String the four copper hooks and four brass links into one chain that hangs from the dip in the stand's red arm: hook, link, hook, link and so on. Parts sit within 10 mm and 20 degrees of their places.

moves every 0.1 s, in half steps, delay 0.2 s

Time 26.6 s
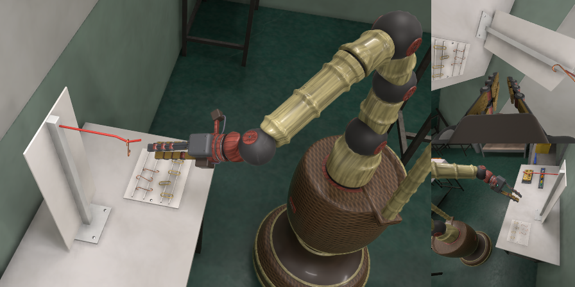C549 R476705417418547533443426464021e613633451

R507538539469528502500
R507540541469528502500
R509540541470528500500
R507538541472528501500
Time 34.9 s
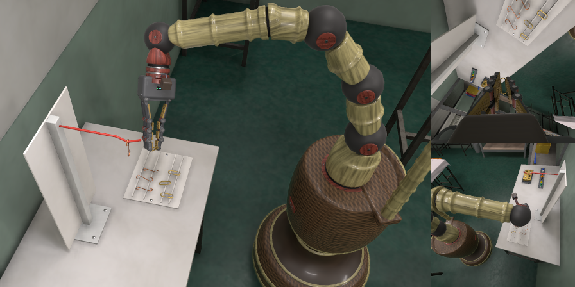C549 R470714430495575434593528525014e578644470

R488444466472524482500
R488446466472522484500
R490450465472522484500
R490456463474520485500
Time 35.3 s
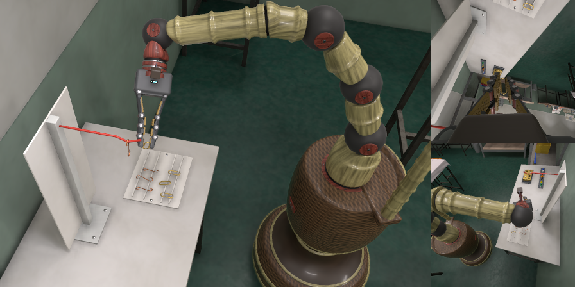C549 R467703423492562422598518505014e577644471

R492460463478520485500
R494466463479518487500
R496474469483516490500
R498482480487510492500
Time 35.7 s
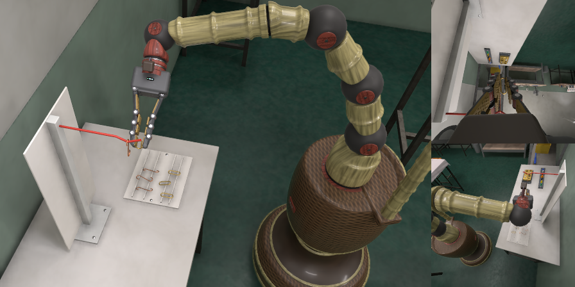C549 R465694416486549414599507488014e578643470

R499488490492506497500
hold
hold
hold
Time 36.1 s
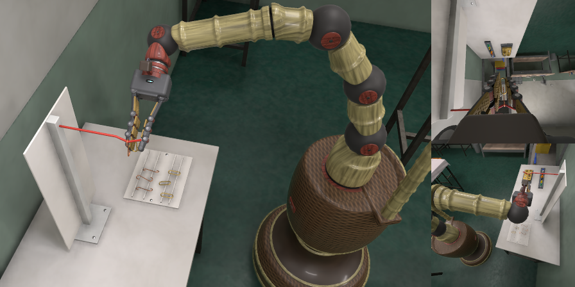C549 R464691411482542411598500480014e580642469

hold
hold
R502496498
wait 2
R504498500
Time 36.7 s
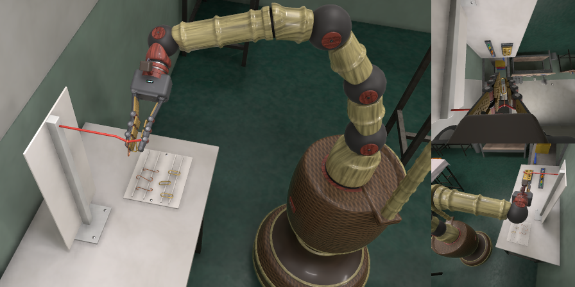C549 R464691411482541411598500480014e580642469

hold
hold
R502496500
R500496496
R499496494
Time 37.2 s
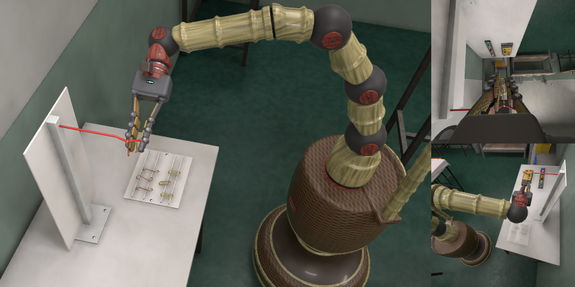C549 R464691411481541411598500480014e580642469

R499496492
R499494490
R499494490
R499494490
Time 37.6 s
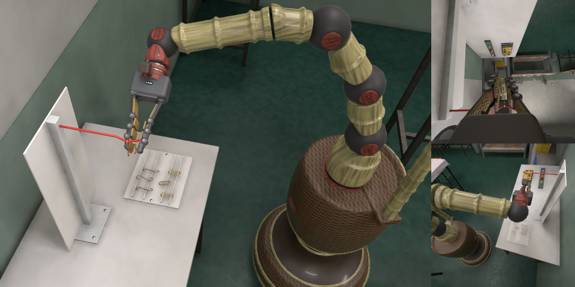C549 R463691409482541411598500480014e580642469

R497494492
R499494490
R499496490
R501498490
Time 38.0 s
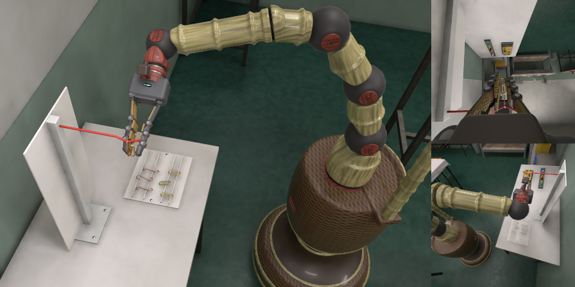C549 R463690407482541411598500480014e579643468

R501500492
R501502492
R501504492
R503506494
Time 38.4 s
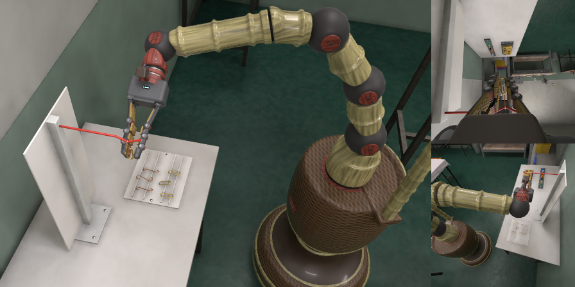C549 R462690405482541411598500480014e579643467

R502506498
R502506500
R502506500
R502506500
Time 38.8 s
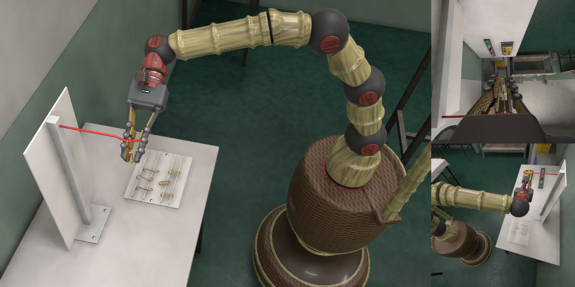C549 R462692404482541411598500480014e579643466

hold
R502500502
R504502502
hold
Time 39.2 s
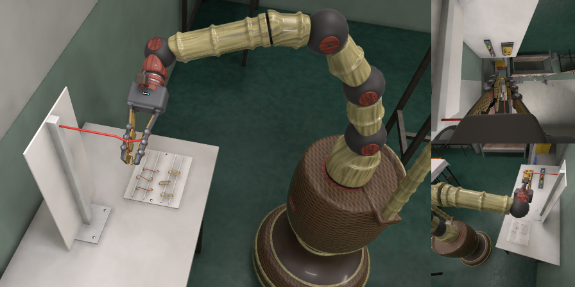C549 R462694403481541411598500480014e578643466

R502506502
hold
R502504500
R502498500
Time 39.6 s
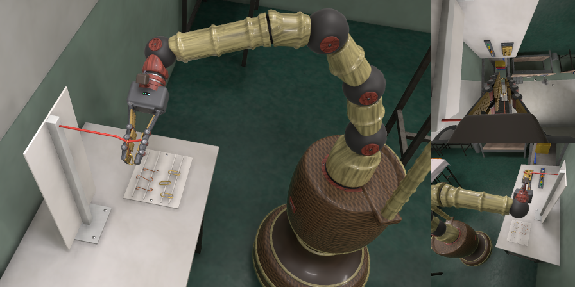C549 R462694404481541411598500480014e578644466

hold
hold
hold
hold
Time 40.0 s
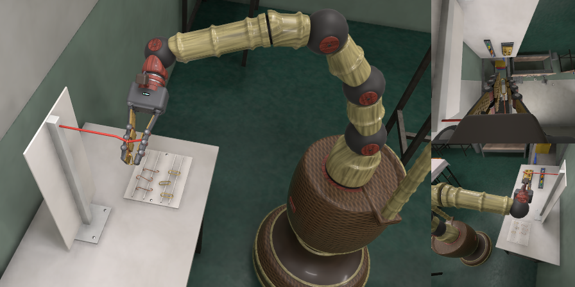C549 R462694403481541411598500480014e578644466

hold
R502498502500500500510
R502498502500500500508
hold
hold
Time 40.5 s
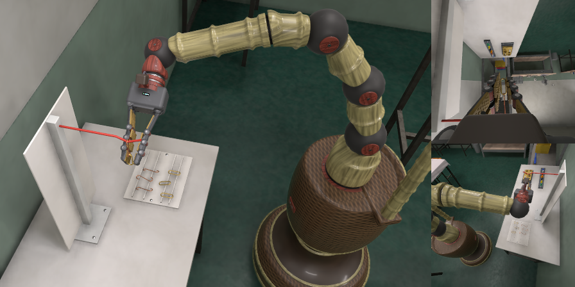C549 R462694403481541411598500480014e578644466

R504496500
R504494500
hold
hold
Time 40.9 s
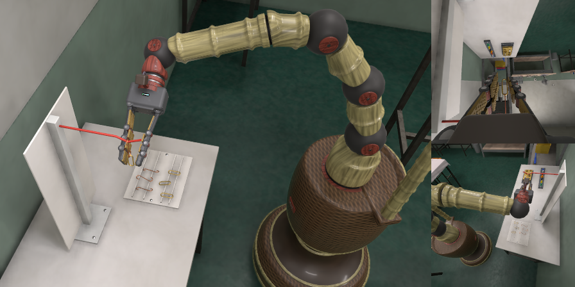C549 R462695403482541411598500480024e578644466

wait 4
R503496504
R504494513
R507494523
R510496537502498500500
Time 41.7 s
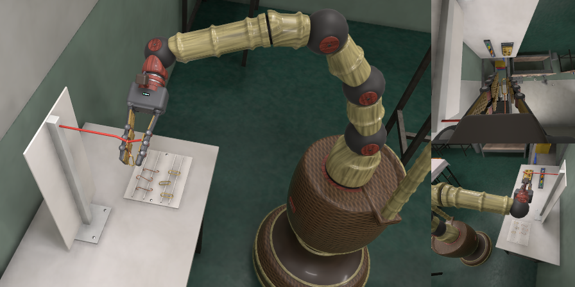C549 R462694404482541411598500480022e578644467

R509502545506496503487
R505516545513492506500
R503534539521486509500
R500548534529482512500
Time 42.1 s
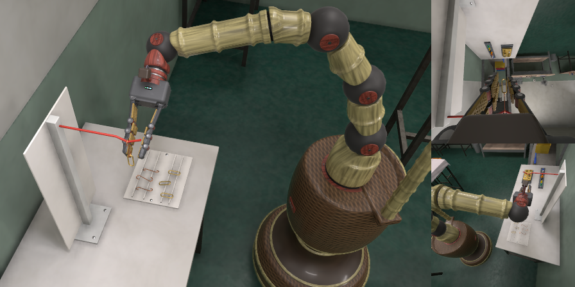C549 R463694410482543411598501481022e579643469

R498556532533480514500
R498556532534480516500
R498556532534480516500
R498554532534480516500
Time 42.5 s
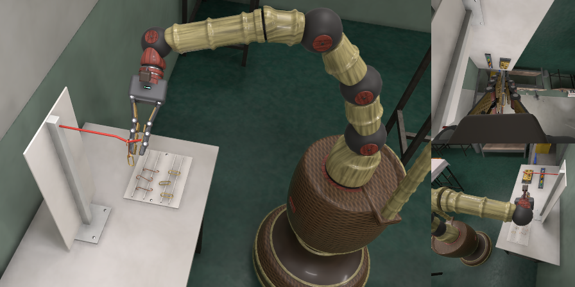C549 R463704417488557419599511493008e575645470

R498556530533480514500
R498556530533480514500
R498556532535480514500
R498554534534480516500
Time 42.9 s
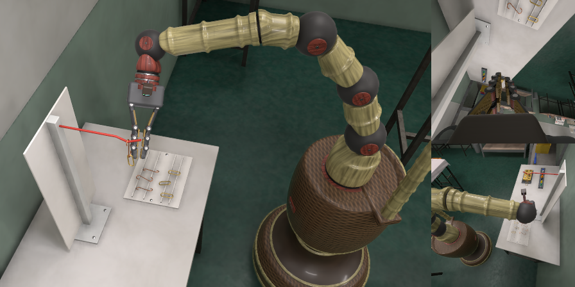C549 R462716423492573432597521511008e572647468

R498556532534480516500
R498556532535480514500
R496556532535480514500
R496556532533480514500
